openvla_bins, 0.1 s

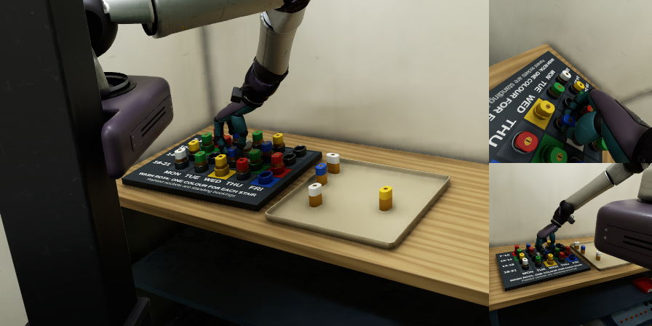R -27 -32 1554, 9 92 38, -84 -14 53, 16, tips 15 31 124, 23 62 125, 6 63 124, -10 43 56, -22 42 51. Camera 629, -9 -92 -39

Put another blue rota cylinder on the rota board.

128 126 127 128 128 128 58 128 126 128 128 130 128 128 130 128 128 128 128 128 128 128
